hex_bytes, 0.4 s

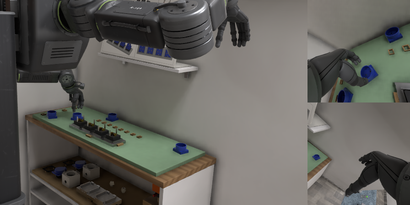R 214 94 1028, 0 100 0, 68 0 73, 81, tips 13 -10 103, 18 89 104, 3 90 105, -11 90 102, -24 88 86. L -325 481 1602, 0 100 1, -23 0 -97, 49, tips 13 -9 104, 20 -70 105, 5 -70 105, -8 -34 56, -18 -33 50. Base. Camera 550, 2 26 97, 100 -6 0

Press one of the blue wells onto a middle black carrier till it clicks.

8008008008008008000008008008008008008008008008008008008008008008008128018BA800800800644800800800800800800800800800800800800800800800800800800
